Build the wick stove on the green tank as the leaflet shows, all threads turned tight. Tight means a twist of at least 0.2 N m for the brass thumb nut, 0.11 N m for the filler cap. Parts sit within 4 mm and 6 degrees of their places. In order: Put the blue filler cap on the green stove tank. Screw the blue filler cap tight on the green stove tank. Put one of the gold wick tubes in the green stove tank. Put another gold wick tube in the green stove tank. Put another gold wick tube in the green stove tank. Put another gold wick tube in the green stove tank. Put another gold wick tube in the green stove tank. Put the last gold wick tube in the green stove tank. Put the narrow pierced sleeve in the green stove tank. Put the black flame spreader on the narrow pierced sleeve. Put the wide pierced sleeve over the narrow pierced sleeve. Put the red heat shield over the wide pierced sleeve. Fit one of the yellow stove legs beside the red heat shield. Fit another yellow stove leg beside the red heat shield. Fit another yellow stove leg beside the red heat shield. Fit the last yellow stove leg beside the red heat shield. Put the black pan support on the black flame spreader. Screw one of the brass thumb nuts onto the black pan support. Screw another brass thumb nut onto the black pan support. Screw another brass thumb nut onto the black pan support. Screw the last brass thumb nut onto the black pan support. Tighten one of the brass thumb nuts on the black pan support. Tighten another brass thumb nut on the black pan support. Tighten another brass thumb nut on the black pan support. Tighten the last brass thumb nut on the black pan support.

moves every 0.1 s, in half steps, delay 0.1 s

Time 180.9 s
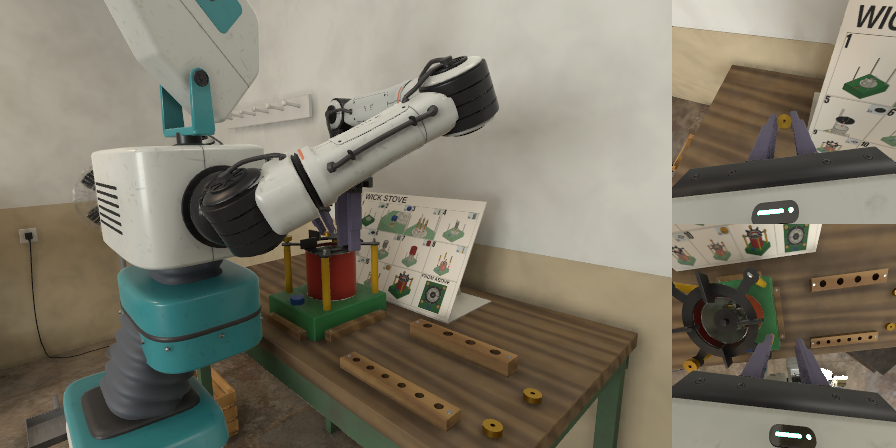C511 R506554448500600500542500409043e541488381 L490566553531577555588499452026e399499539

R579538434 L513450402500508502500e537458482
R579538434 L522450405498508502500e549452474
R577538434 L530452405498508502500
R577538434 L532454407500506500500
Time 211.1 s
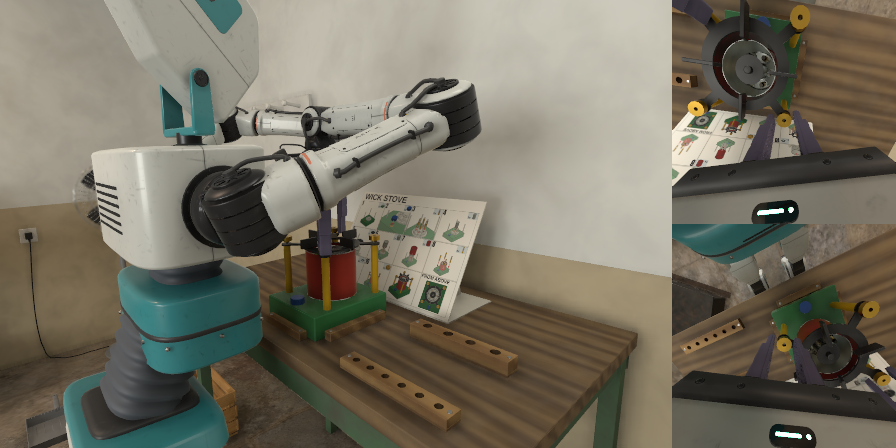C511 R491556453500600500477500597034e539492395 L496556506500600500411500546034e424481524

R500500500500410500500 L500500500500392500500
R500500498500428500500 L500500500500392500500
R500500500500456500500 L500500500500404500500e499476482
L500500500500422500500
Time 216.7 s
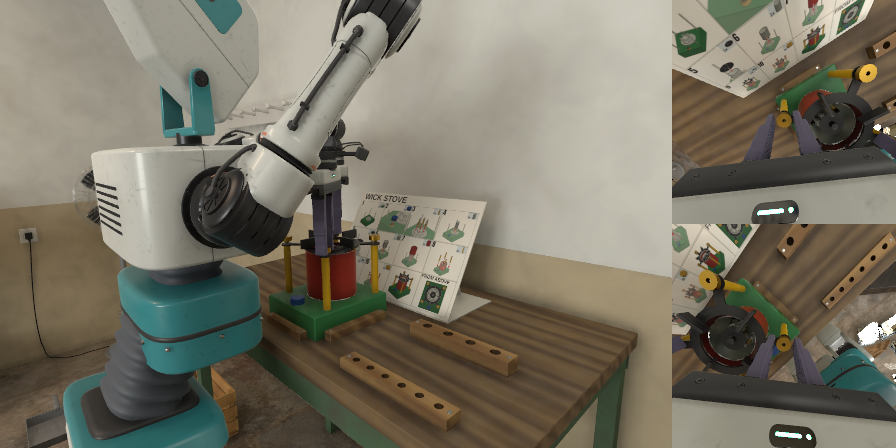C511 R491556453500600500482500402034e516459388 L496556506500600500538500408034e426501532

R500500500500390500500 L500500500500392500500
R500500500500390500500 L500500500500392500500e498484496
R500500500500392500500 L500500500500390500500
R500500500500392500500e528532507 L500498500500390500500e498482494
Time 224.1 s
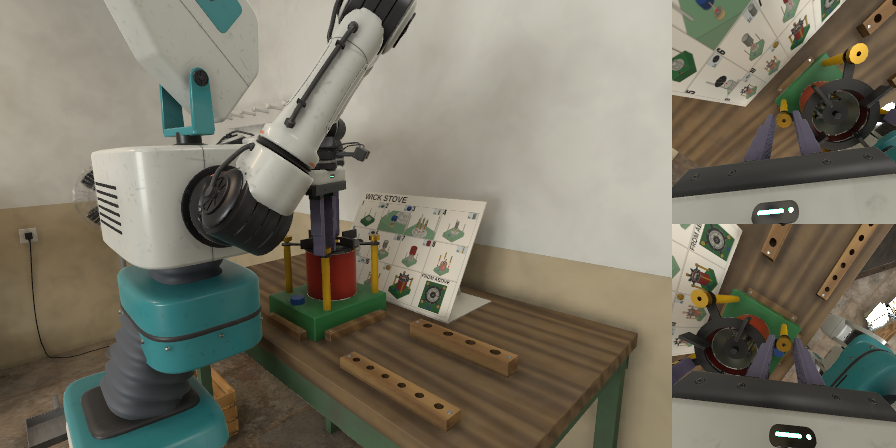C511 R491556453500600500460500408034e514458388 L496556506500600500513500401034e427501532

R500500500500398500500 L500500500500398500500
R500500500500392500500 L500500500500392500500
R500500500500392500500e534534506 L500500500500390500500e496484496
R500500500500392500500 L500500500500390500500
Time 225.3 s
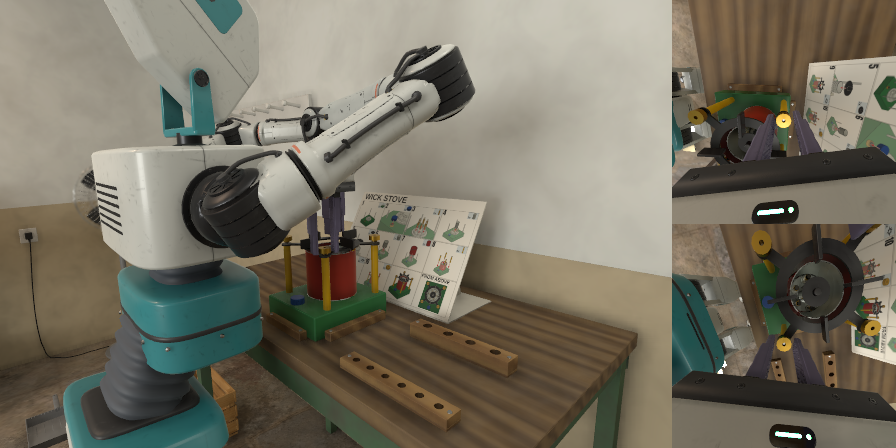C511 R491556453500600500590500544034e535481392 L496556506500600500554500584034e425492530

R500500500500390500500 L500500500500390500500
R500500500500390500500e512528511 L500500500500392500500e498480490
R500500500498392500500 L500500500498392500500
R500500500500392500500 L500500500498390500500e498480490
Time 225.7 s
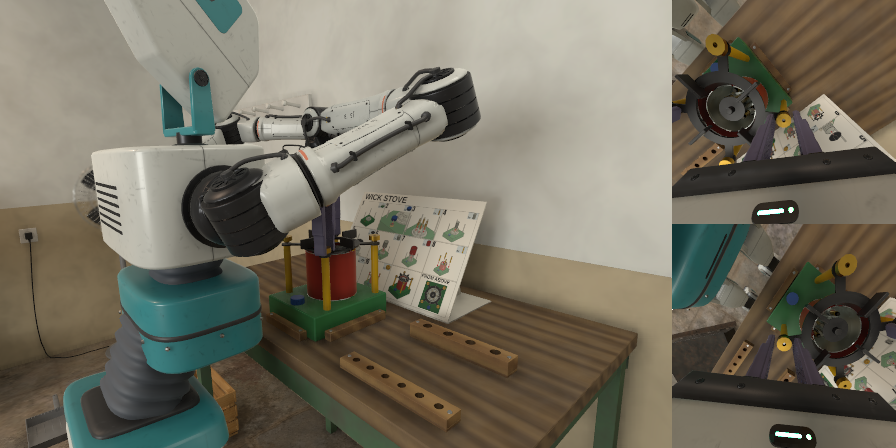C511 R492556453500600500528500596034e538488394 L496556506500600500475500597034e424487528

R498500500500390500500 L500500500500390500500
R500500500500390500500e506524510 L500498498500390500500e499476486
R500500500500392500500 L500500500500390500500
R500500500500392500500 L500500502500392500500e499478486
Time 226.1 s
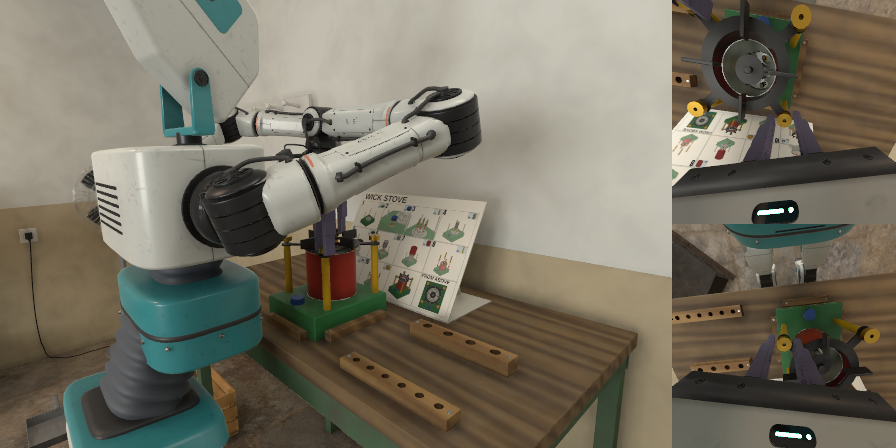C511 R492556453500600500448500585034e540494396 L496556506500600500411500546034e424483525

R500502500500390498500 L500500500500392500500
R500502500500390498500 L498500500500390500500e499474482
R500500500500396500500 L500500500500396500500
R500500500500412500500e502514506 L500500500500414500500
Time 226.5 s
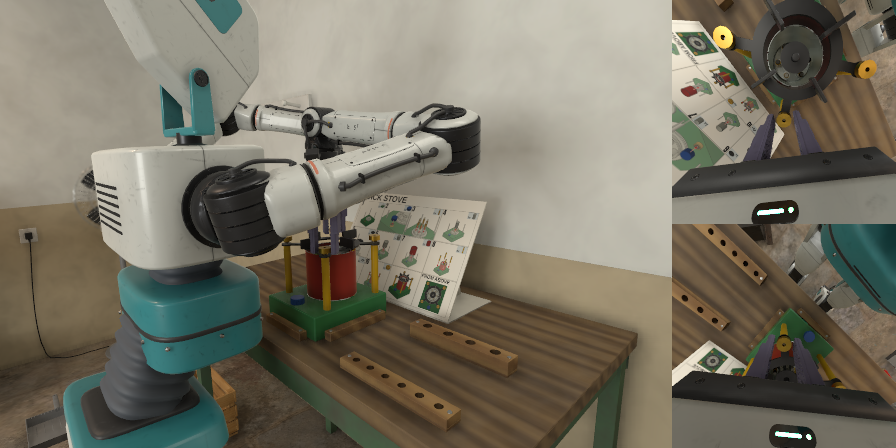C511 R491556453500600500402500519034e542500398 L496556506500600500406500465034e424478522

R500500500500436500500 L500500500500436500500
R500500500500468500500 L500498500500466498500
hold
L500500500
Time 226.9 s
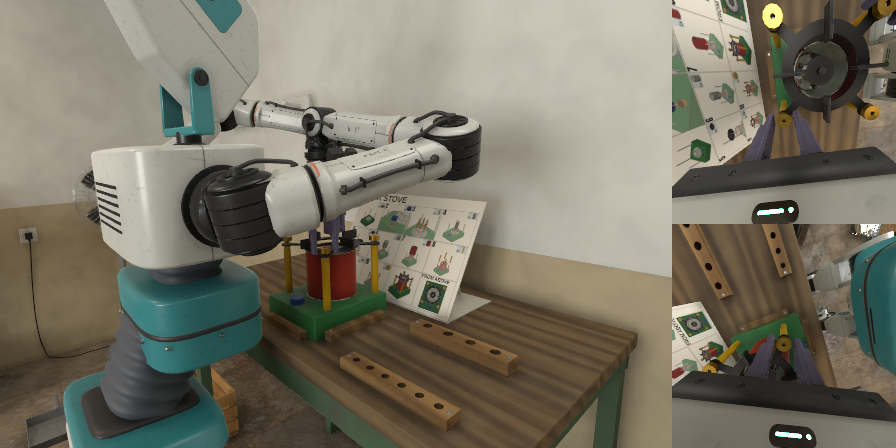C511 R491556453500600500402500480034e542503399 L496556506500600500427500432034e424475520

hold
R500500500500500500466 L500500500500502500466
hold
hold
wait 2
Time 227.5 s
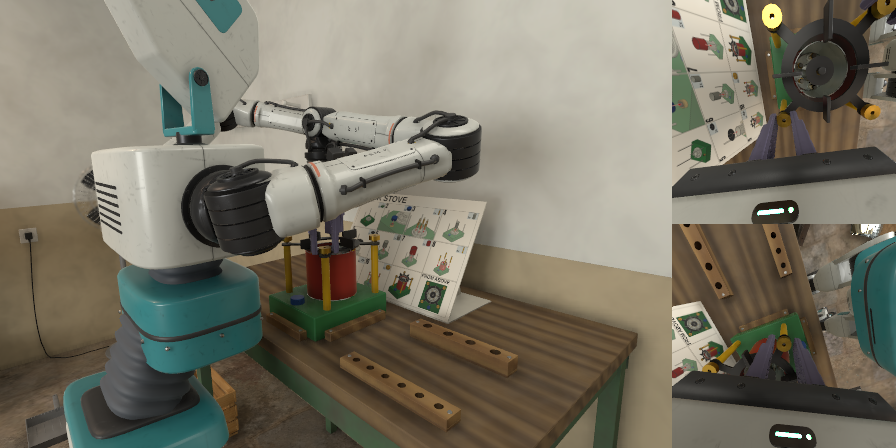C511 R491556453500600500402500480034e542503399 L496556506500600500426500433024e423475520

hold
R500500500500508500500 L500500500500508500500
R500500500500534500500 L500500500500532500500
R500500500500562500500 L500500500500560500500e502512508
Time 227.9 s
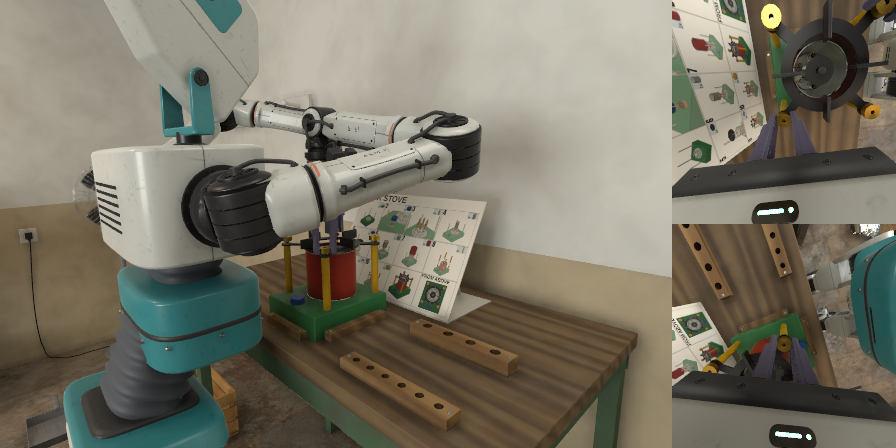C511 R491556453500600500401500483024e542503399 L496556506500600500425500434024e423475520

R500500500500586500500 L500500500500586500500
R500500500500602500500e494474492 L500500500500602500500e501522516
R500500500500608500500 L500500500500608500500
R500500500500608500500 L500500500500610500500
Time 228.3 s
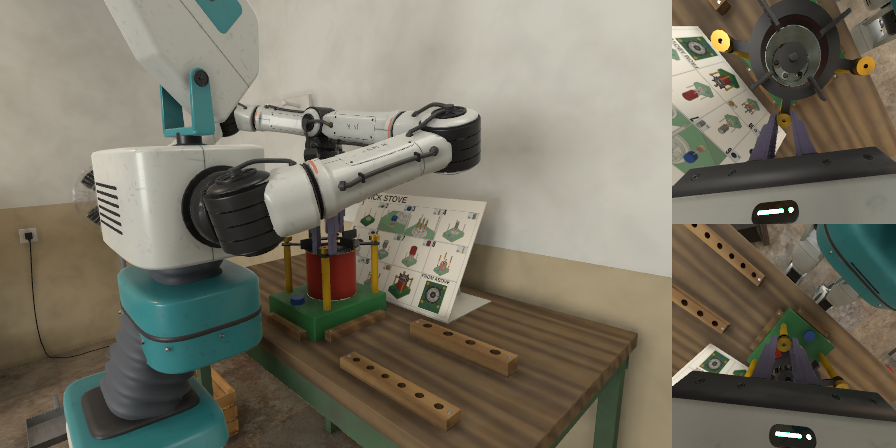C511 R491556453500600500410500543024e541499397 L496556506500600500401500489024e423479523

R500500500500610500500e492470492 L500500500500610500500e503522512
R500500500500610500500 L500500500500610500500
R500500500500610500500 L500500500500610500500e504520510
R500500500500610500500 L500500500500608500500
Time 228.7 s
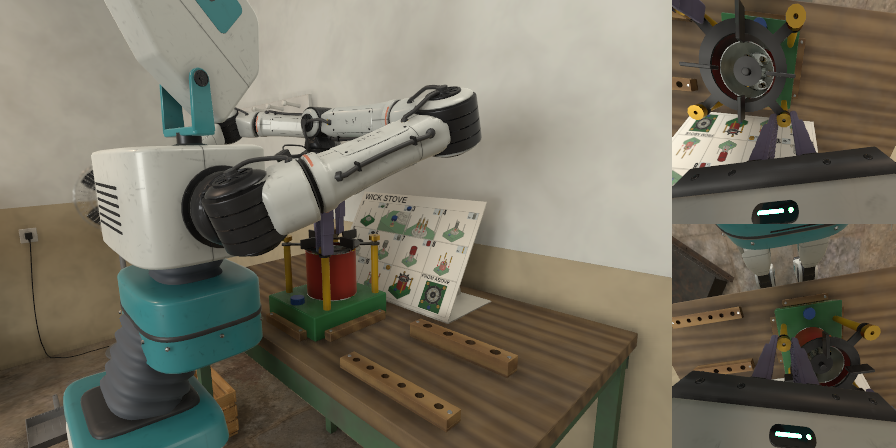C511 R491556453500600500471500596024e540493396 L496556506500600500425500566024e424484526

R500500500500608500500e490470490 L500500500500608500500
R500500500500608500500 L500500500500610500500
R500500498500610500500 L500500500500610500500e502516506
R500500498500610502500e487468487 L500500500500610500500
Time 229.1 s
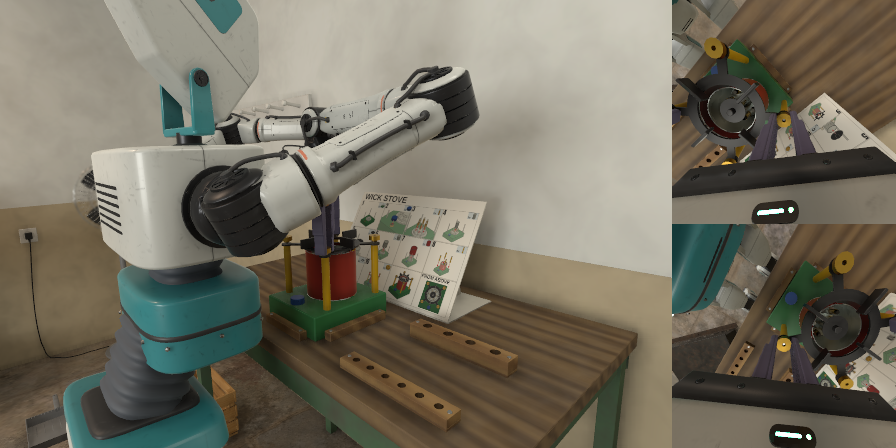C511 R491556453500600500551500586024e538487394 L496556506500600500499500600024e424489529

R500500498500608502500 L500500500500610500500
R500500498500608500500 L500500500500608500500
R500500498500610500500e480466491 L500500500500608500500e502516506
R500500498500610500500 L500500500500610500500
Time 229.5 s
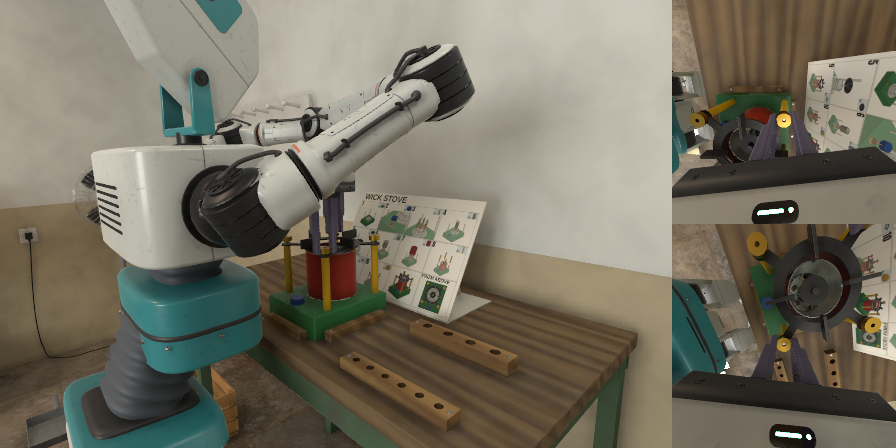C511 R491556453500600500598500521024e534480392 L496556506500600500573500568024e425493530

R500500498500610500500 L500500500500610500500e502514504
R500500498500610500500 L500500500500610500500
R500500498500608500500e470462491 L500500500500610500500e502514504
R500500498500608500500 L500500500500608500500
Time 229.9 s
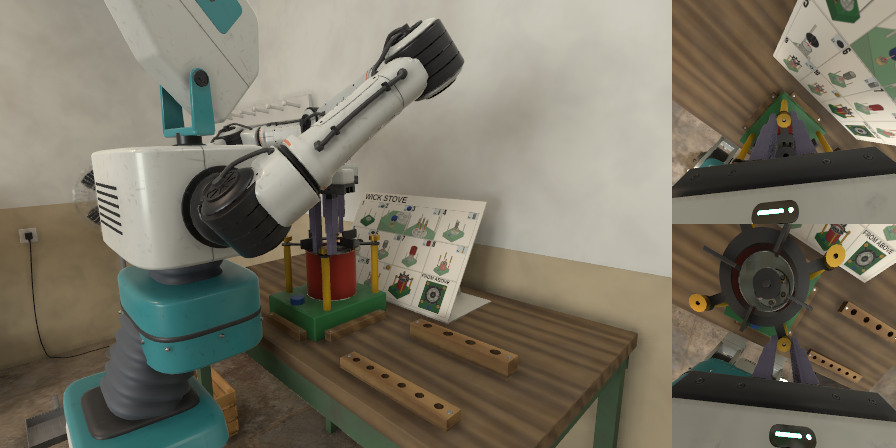C511 R492556453500600500581500441024e529473390 L496556506500600500600500492024e426496531

R500500498500610500500 L500500500500608500500e500512504
R500500498500610500500 L500500500500610500500
R500500500500608500500 L500500500500610500500
R500500500500602500500e458464494 L500500500500604500500e502510502
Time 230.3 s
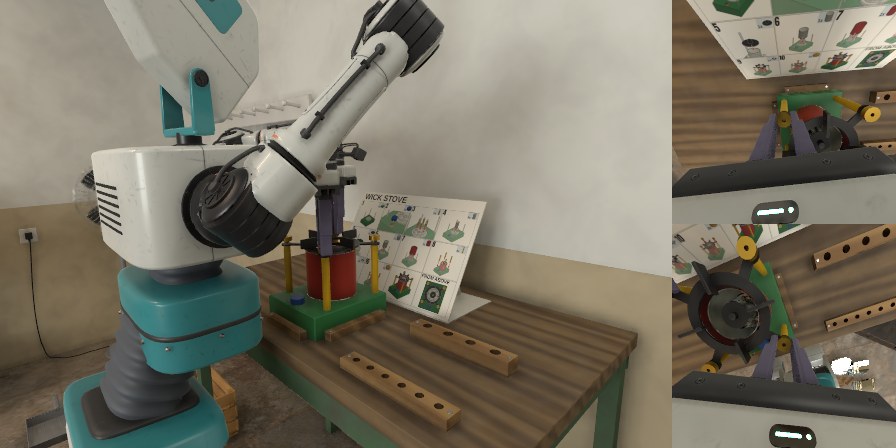C511 R492556453500600500510500401024e522464389 L496556506500600500561500421024e426499532

R500500500500586500500 L500500500500588500500
R500500500500564500500 L500500500500564500500
R500500500500534500500 L500500500500534500500
hold
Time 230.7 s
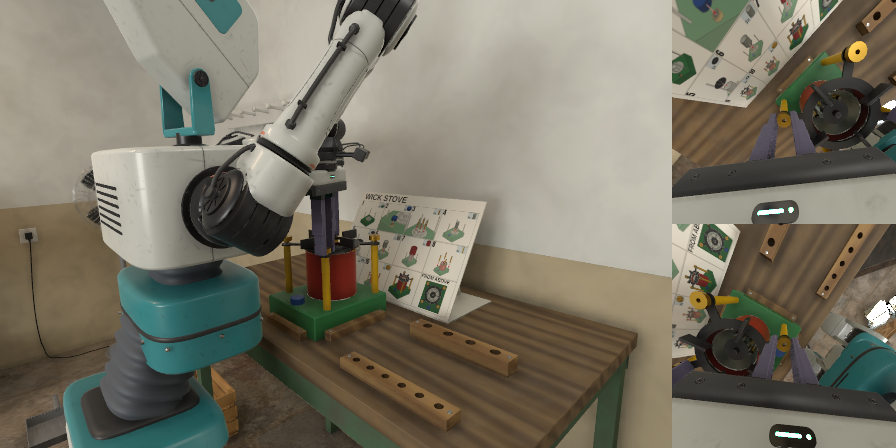C511 R492556453500600500448500415024e514458388 L496556506500600500500500400024e427502532

hold
R500500500500500500510 L500500500500500500510
hold
hold
hold
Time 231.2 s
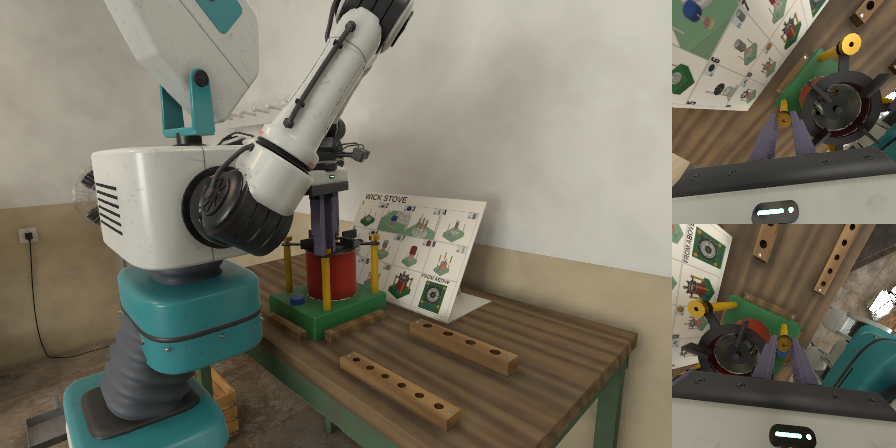C511 R492556453500600500444500417024e514458388 L496556506500600500495500400024e427502532

R500500500500498500500 L500500500500498500500
R500500500500480500500 L500500500500480500500
R500500500500452500500 L500500500500452500500e498490498
R500500500500424500500 L502500500500424500500
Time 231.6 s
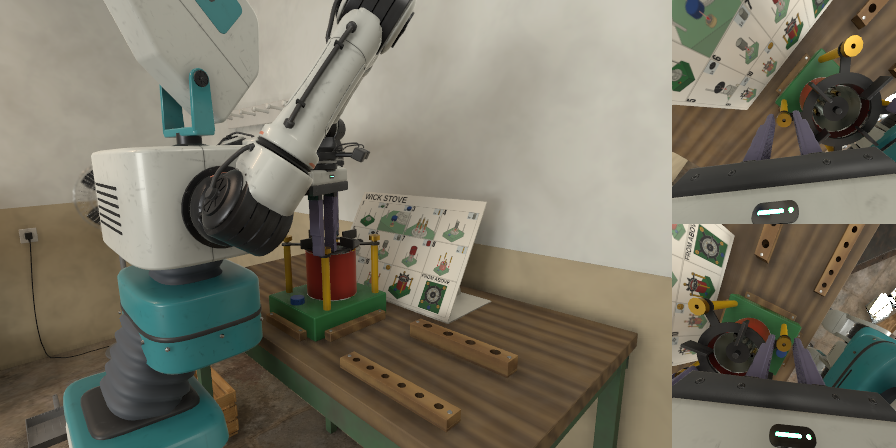C511 R492556453500600500449500414034e514458388 L496556506500600500502500400034e427502532

R500500500500404500500 L500500500500404500500
R500500500500394500500 L500500500500394500500e496486498
R500500500500392500500 L500500500500392500500
R500500500500392500500 L500500500500392500500e496484496
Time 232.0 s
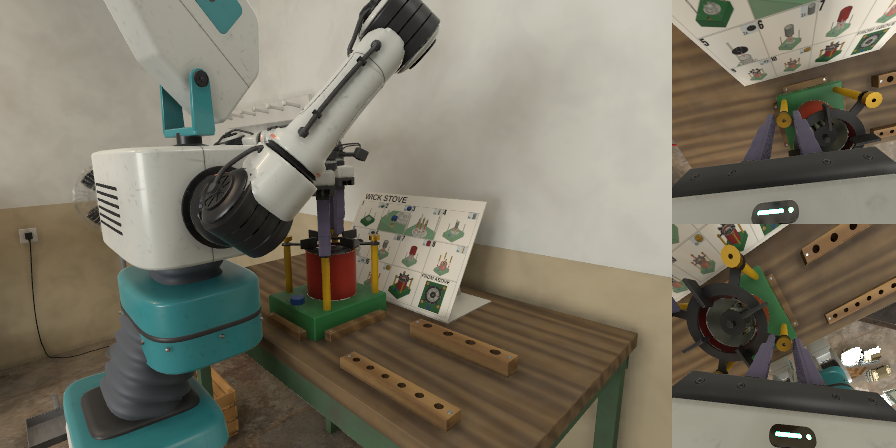C511 R492556453500600500515500401034e523465389 L496556506500600500564500423034e426499532

R500500500500392500500e530534505 L500502500500390500500
R500500500500390500500 L500500500500390500500
R500500500500390500500 L500500500500390500500
R500502500500392500500e522532507 L500500500500390500500e496484496
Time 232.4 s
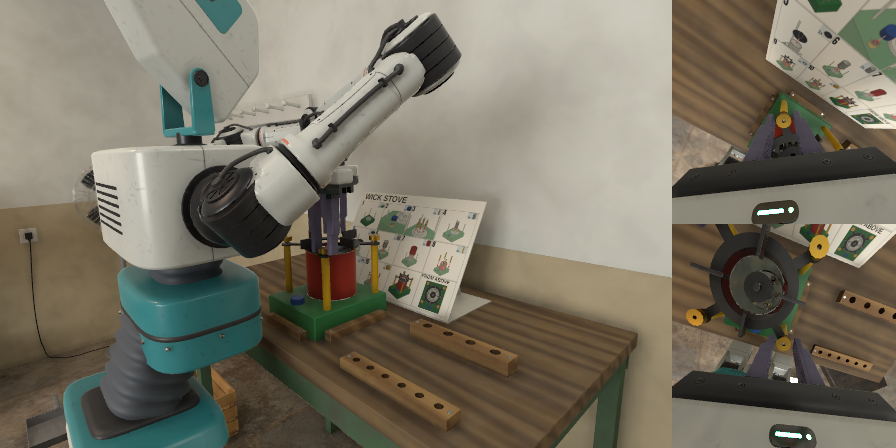C511 R491556453500600500583500445034e530473390 L496557506500600500600500496034e426496531

R500502500500392500500 L500500500500392500500
R498500500500390500500 L500498500500392500500e496482494
R500500500500390500500 L500500500500390500500
R500500500500392500500 L500500500500390500500e498480492
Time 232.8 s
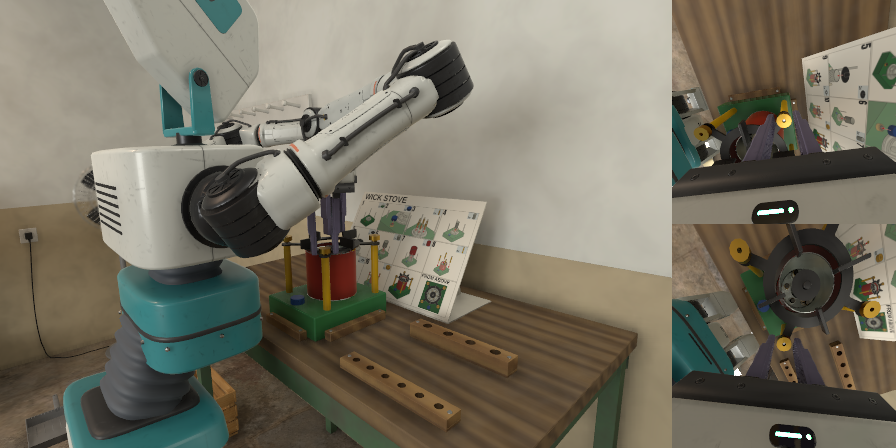C511 R491556453500600500597499524034e535481392 L496557506500600500571500571034e425493530

R500500500500392500500 L498500500500392500500
R500500500498390500500e512526511 L500498500500392500500
R500500500498390500500 L500500500500390500500
R500500500500392500500 L500500500500390500500e496478490
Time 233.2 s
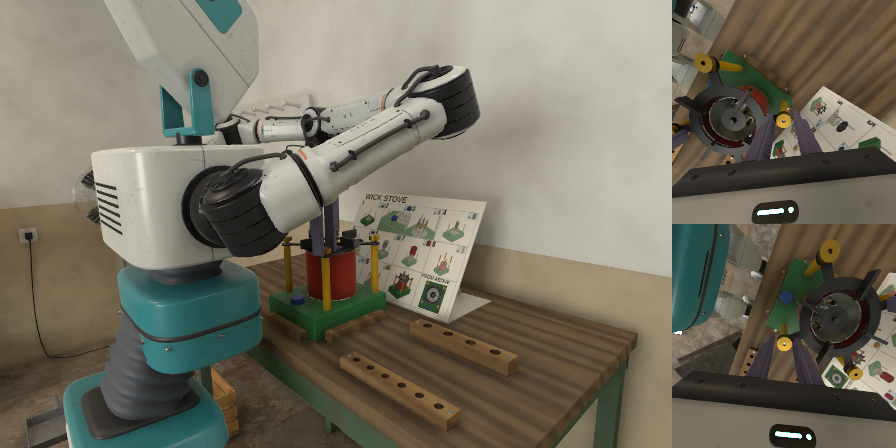C511 R492556453500600500547500588034e538488394 L496556506500600500495500600034e424489528

R500502500500392500500 L500500498500390500500
R500500500500390500500e508526508 L500500500500390500500e497478488
R500500500500390500500 L500500500500392500500
R498500500500392500500 L500500500500392500500e497476486
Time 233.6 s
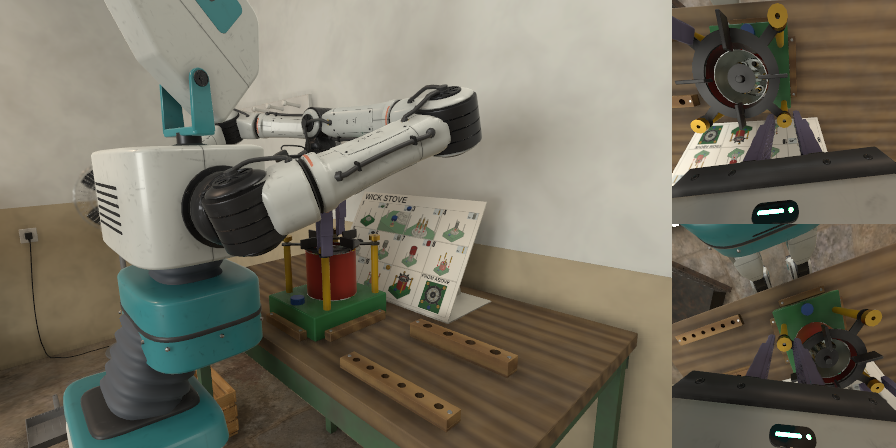C511 R492556453500600500467500594034e540494396 L496557506500600500422500563034e424484526

R500500500500392500500 L500500500500390500500
R500500500500390500500e504522510 L500500500500390498500
R500500500500390498500 L500500500500392500500
R500500500500404498500 L500500500500404500500e501478482
